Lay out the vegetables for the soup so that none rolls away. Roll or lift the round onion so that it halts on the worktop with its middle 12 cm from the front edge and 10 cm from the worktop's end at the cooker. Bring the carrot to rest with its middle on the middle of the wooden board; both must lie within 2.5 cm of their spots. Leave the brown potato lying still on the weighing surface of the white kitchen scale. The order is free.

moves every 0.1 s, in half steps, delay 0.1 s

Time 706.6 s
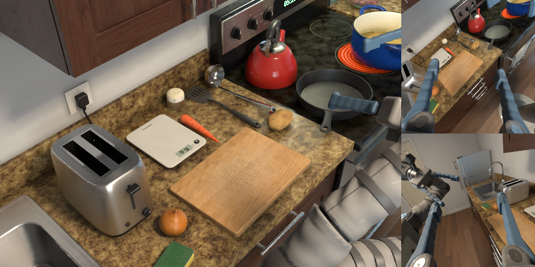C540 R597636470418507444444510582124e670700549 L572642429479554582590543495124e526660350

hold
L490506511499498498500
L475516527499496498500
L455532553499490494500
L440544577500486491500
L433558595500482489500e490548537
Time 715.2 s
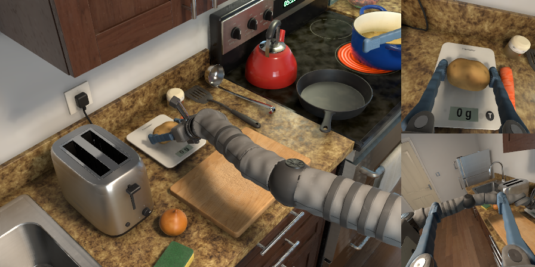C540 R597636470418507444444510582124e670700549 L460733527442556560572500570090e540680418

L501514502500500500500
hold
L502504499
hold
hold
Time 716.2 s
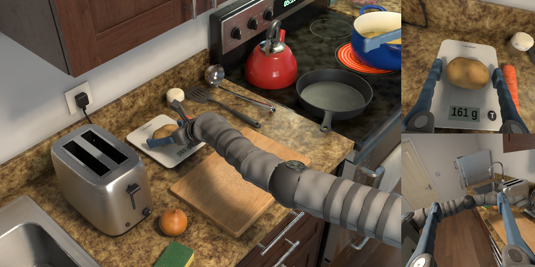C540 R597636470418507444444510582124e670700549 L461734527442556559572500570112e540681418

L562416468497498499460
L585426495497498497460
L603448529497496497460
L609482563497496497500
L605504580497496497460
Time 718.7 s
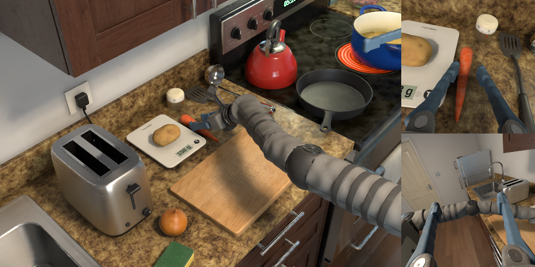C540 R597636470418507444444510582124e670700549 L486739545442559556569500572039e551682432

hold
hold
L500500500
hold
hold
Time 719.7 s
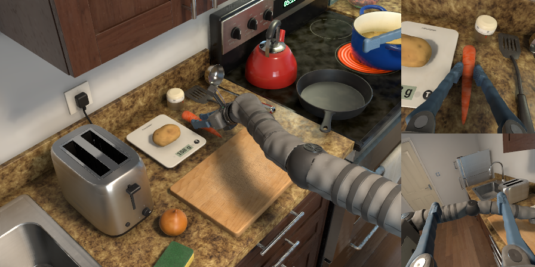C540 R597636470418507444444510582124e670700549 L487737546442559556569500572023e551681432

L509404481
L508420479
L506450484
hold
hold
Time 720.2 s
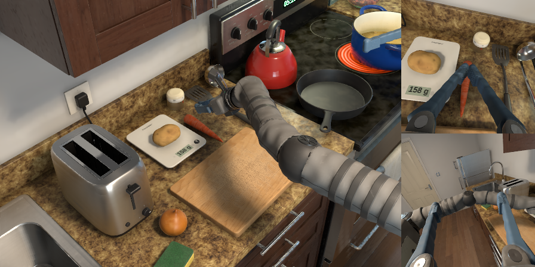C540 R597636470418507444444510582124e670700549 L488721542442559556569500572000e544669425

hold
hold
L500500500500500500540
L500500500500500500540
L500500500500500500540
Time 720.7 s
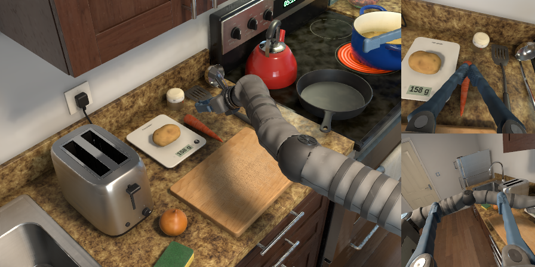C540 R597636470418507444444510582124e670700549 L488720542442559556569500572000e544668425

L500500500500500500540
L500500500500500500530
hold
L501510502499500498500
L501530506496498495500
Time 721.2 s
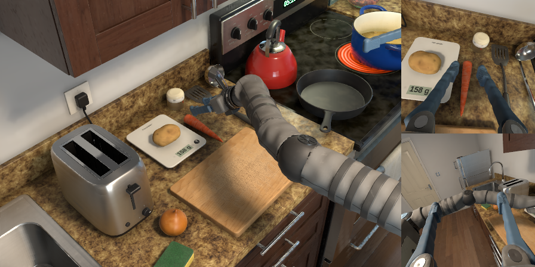C540 R597636470418507444444510582124e670700549 L488720542442559556569500572041e544668425

L500556509493496494500
L498576514492496492500
L497584512493496494500
L497576512
L500564509
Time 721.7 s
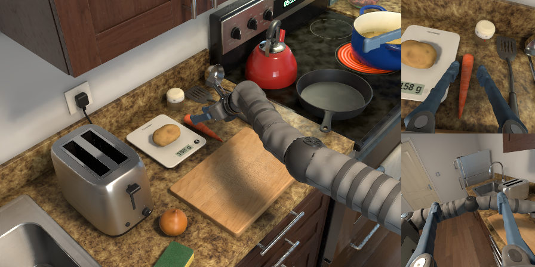C540 R597636470418507444444510582124e670700549 L488734544444564552568500573041e551678433

L501548506
L501534502500500500500
L501520502
L500512500
hold
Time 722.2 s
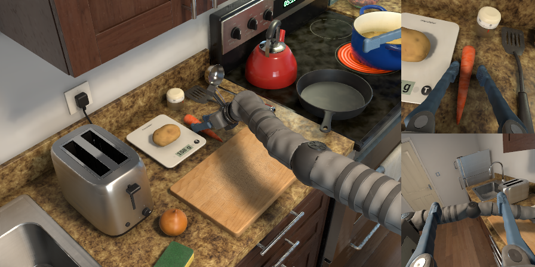C540 R597636470418507444444510582124e670700549 L488741545444564552568500574041e554682435

hold
hold
L500500500500500500460
hold
hold
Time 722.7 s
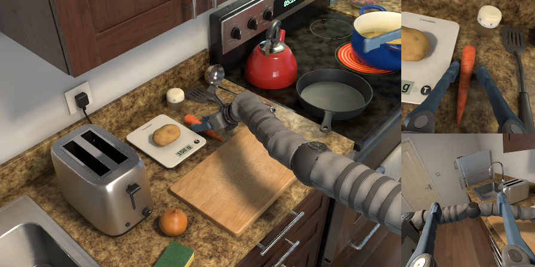C540 R597636470418507444444510582124e670700549 L488741545444564552568500574041e555683435

hold
hold
hold
L500490500
L500472500
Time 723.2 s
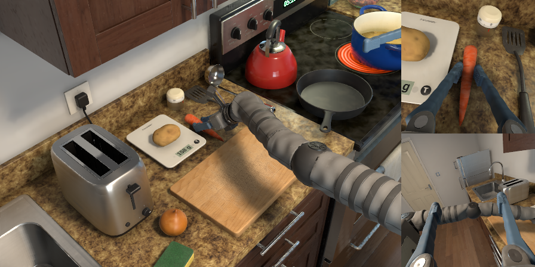C540 R597636470418507444444510582124e670700549 L488741545444564552568500574024e555683435

L500444496
L504416489
L508402483
L508406479
L509428481
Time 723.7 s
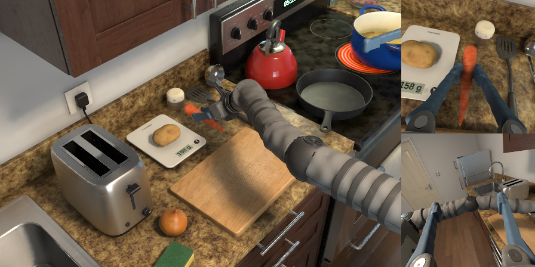C540 R597636470418507444444510582124e670700549 L488726543443564552568500574024e548672430

L505458487
hold
hold
L500498500
hold
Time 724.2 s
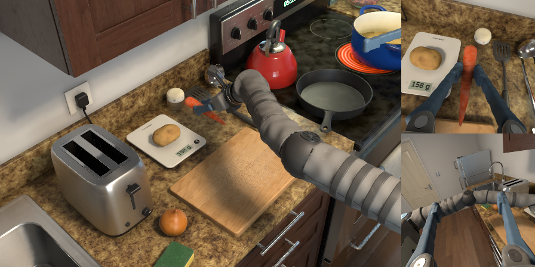C540 R597636470418507444444510582124e670700549 L489721541444564552568500574024e546668427

L501498497
L508500483500498500500
L518500461
L531498432500494500500
L542498407500494500500
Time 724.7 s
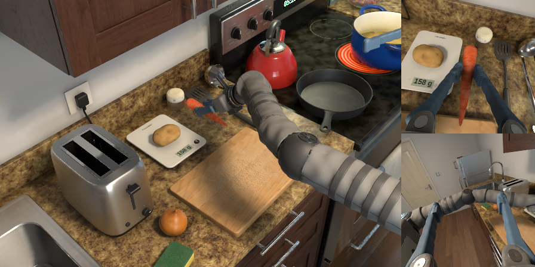C540 R597636470418507444444510582124e670700549 L491721538443564552567500574024e544667425

L552496390499492498500
L554498380499490498500e455444404
L557498376499490498500
L557500376497490499500
L559502376497490499500
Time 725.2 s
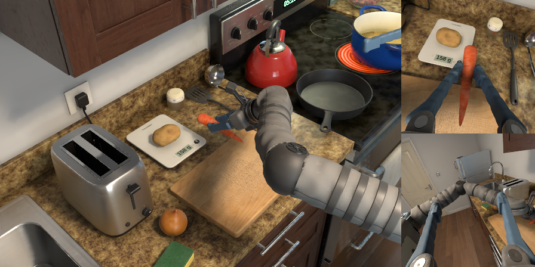C540 R597636470418507443444510582124e670700549 L501720516440563549563500578024e534657406

L557504376497490499500
L554520380497490499500e485472432
L550538390499490498500e487486447
L538560418
L525572447
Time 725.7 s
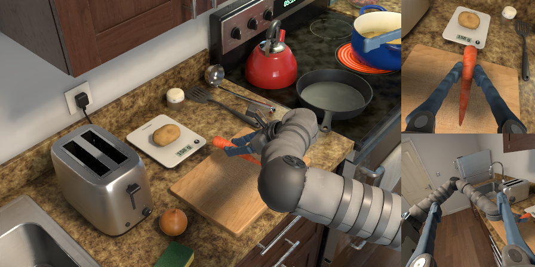C540 R597636470418507443444510582124e670700549 L513725491437564544557499582024e529651389

L512566473e496528506
L506554489e499516513
L503534497e503504516
L502524499498498501533e504500514
Le502498510
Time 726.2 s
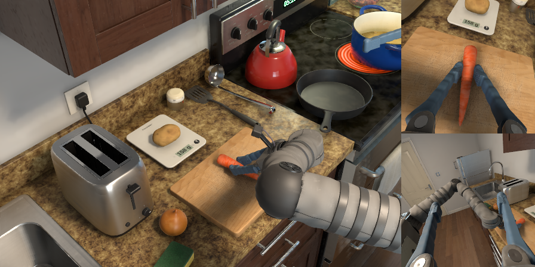C540 R597636470418507444444510582124e670700549 L514735487437564544557500582024e529654391

L500506500
L500502500500500500500
hold
hold
hold
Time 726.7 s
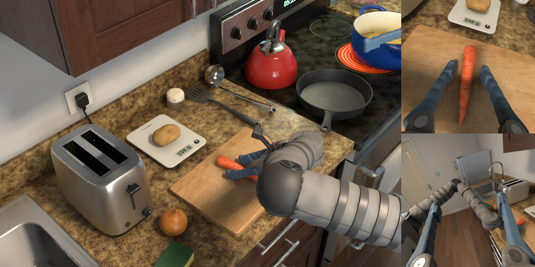C540 R597636470418507444444510582124e670700549 L514736487436564543556500583057e529654391

hold
L505478496
L508454492499500498500
L508420479498500496500e506444464
L502402464495500493540e506430445
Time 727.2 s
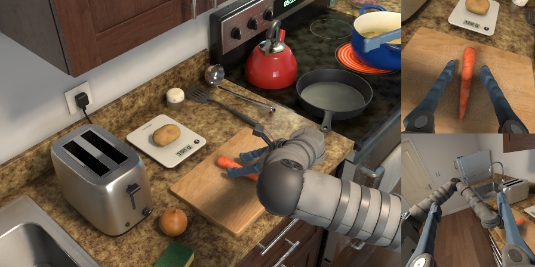C540 R597636470418507444444510582124e670700549 L515730486437565543556500583057e529650389

L480406439493498490540e504436415
L455424419490498487540e498454392
L431456404488496483540e495480380
L415482398487498482540e495498380
L408498396489496481537e497510385
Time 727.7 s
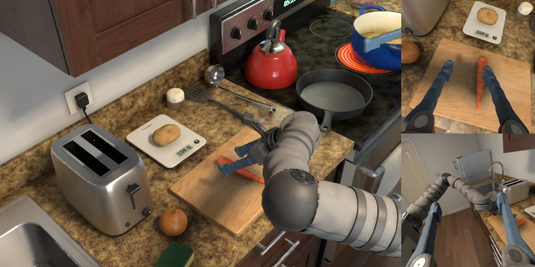C540 R597636470418507444444510582124e670700549 L506716471442572538555500583094e529642369

L406508395489496481500e501516394
L406510395490496483500e505516404
L406510395488498483500
L406510397488498483500
L411508402488498483500
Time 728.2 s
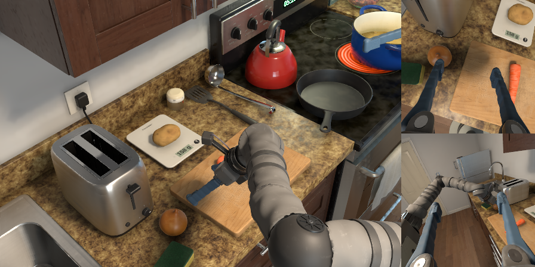C540 R597636470418507444444510582124e670700549 L487718450452582531554500584105e530645349

L425508415492496486500
L442506434493498490500
L464504459495498493500
hold
hold
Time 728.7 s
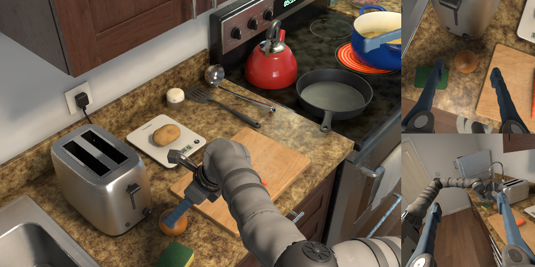C540 R597636470418507444444510582124e670700549 L477719438457586527553500585105e531648343

hold
hold
L493518503
L486540508
L475568513
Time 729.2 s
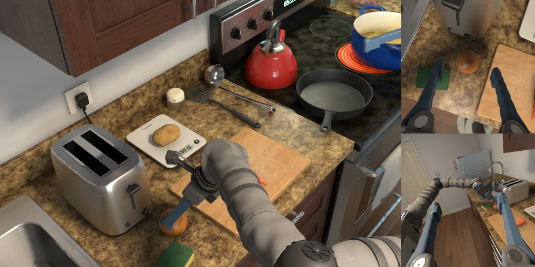C540 R597636470418507444444510582124e670700549 L475721438458587526552500585105e530649344

L471582519e485530535
L472580517
L476568515
L481554511
L486540508
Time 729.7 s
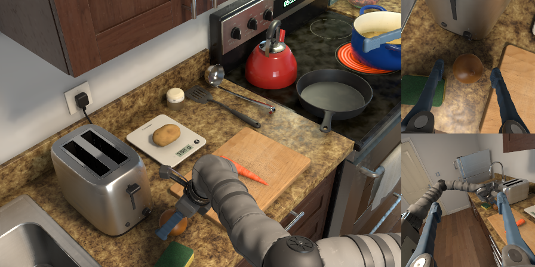C540 R597636470418507444444510582124e670700549 L470736441458587526552500585105e527655350

L492526506
hold
hold
L500502500500500500460
L500500500500500500460
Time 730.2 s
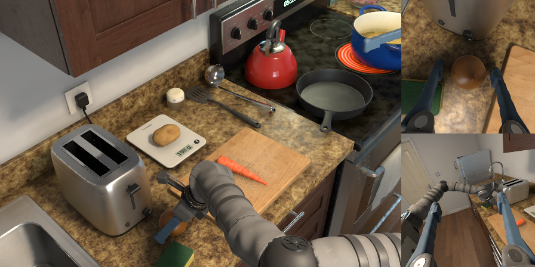C540 R597636470418507444444510582124e670700549 L469739442458587526552500585105e527656351

L500500500500500500460
hold
L500500500500500500460
L500500500500500500490
L500496500500500500490
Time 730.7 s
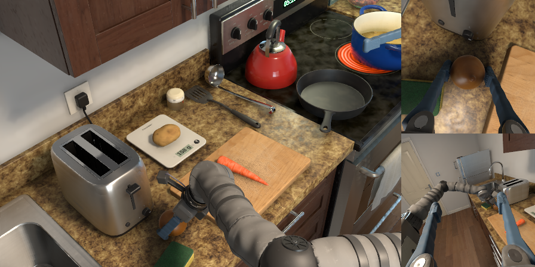C540 R597636470418507444444510582124e670700549 L469739442458587526552500585071e527656351

L500482500500500500490
L501460502
L507434506
L511416510
L516418512
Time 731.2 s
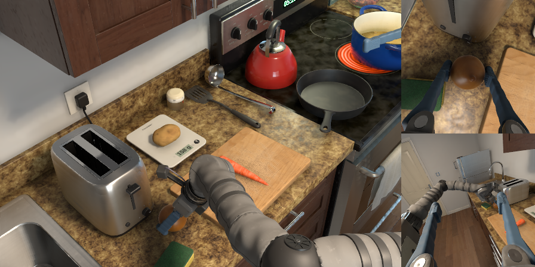C540 R597636470418507444444510582124e670700549 L470731442457587526552500585071e527653350

L517432514
L514458511
hold
hold
hold
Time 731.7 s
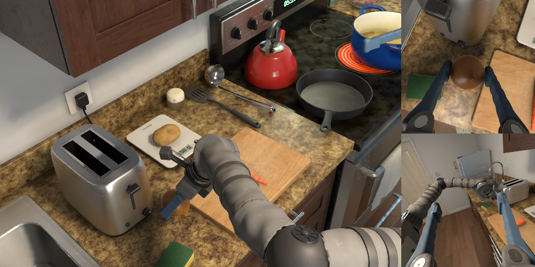C540 R597636470418507444444510582124e670700549 L472722444458587526552500585071e528649351

hold
L513482510500508500500e504486498
L528466523500518500500
L552446543500530500500
L572440558500538500500
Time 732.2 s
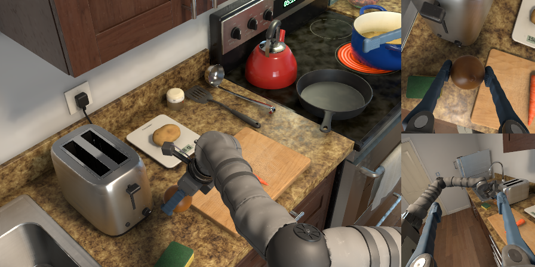C540 R597636470418507444444510582124e670700549 L476718447460587529559500581071e529647351

L589444572500544500500
L601456580500548500500
L605474585500548500500e500484530
L607484588502550499500e497488538
L610494589501548497500e498492545
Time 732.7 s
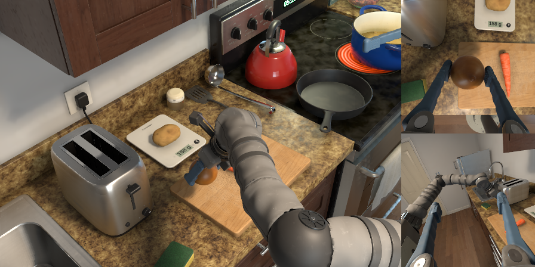C540 R597636470418507444444510582124e670700549 L493710461469587539579501561071e530643354

L610496589501550497500e496496550
L611500588501548497500
L611500588502550499500
L611500587500548500500
L611498587502550499500
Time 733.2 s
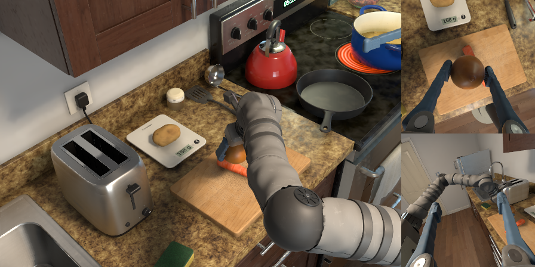C540 R597636470418507444444510582124e670700549 L515710479485587547595500531071e529642364

L611498587500550500500
L611498587502550499500
L611498587502548499500
L611500587502548499500e513508588
L611500587502548499500
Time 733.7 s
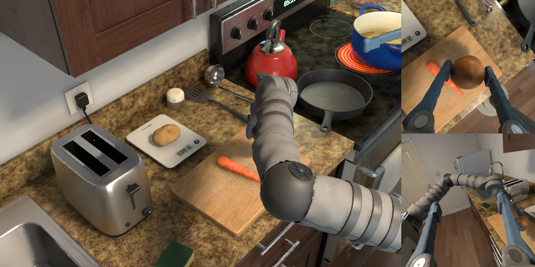C540 R597636470418507444444510582124e670700549 L539710498503587549600500494071e530644383

L611500587502548499500
L611502587500548500500
L610508585500548500500
L605528580502550499500
L595552572502548499500
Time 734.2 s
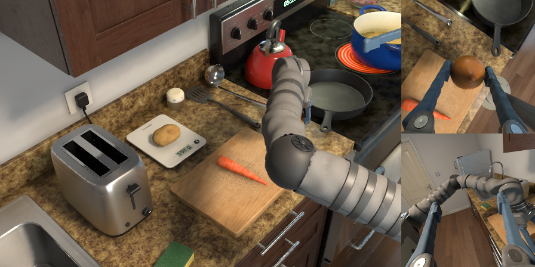C540 R597636470418507444444510582124e669700549 L559710514518587546593500464071e534646400

L573584555502548499500
L552606538502544499500
L529614520502534499500
L514606507502522499500
L504584500
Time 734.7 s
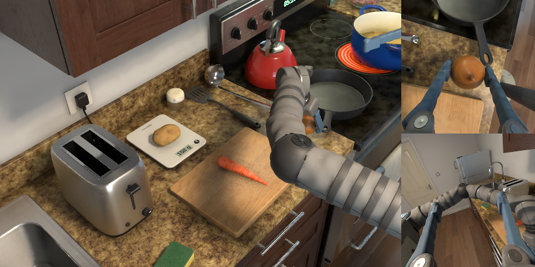C540 R597636470418507444444510582124e670700549 L571730523532587538577499437071e539663417

L502560499
L500538500
L500524500501500502522
hold
hold
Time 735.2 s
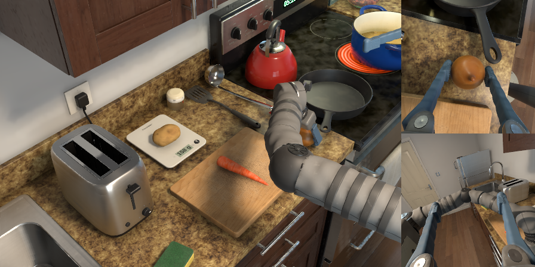C540 R597636470418507444444510582124e670700549 L572739523533586538576500435076e539668417

hold
hold
hold
L496480495
L491456491
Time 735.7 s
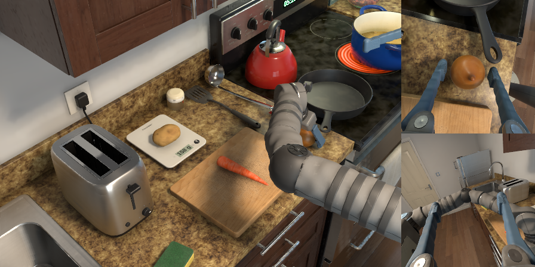C540 R597636470418507444444510582124e670700549 L572739523532587538576500435093e539668417

L490422483
L492398473
L500382461
L509378452499500498531
L521384443e490420448
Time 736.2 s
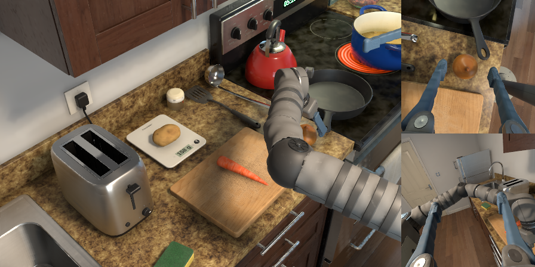C540 R597636470418507444444510582124e670700549 L571722518532586539576501435093e537659412

L530392439e493426449
L530412445
L528434455
L518462470
L511480484
